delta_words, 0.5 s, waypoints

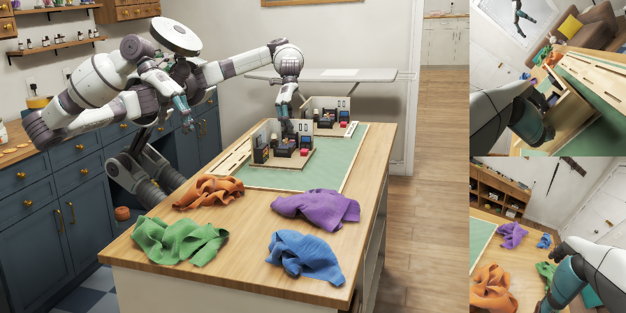R -212 370 1358, 1 100 0, 68 -1 -73, 119, tips 21 -14 152, 30 130 154, 6 130 155. L 192 544 1856, 20 96 -17, 42 8 91, 20, tips 21 -38 153, 33 -78 155, 9 -79 155. Base. Camera 670, -2 34 94, 100 7 0

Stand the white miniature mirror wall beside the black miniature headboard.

R right 0t500500500m500500500 L up 119 open 1t500500500i500500500m500500500 B500500500
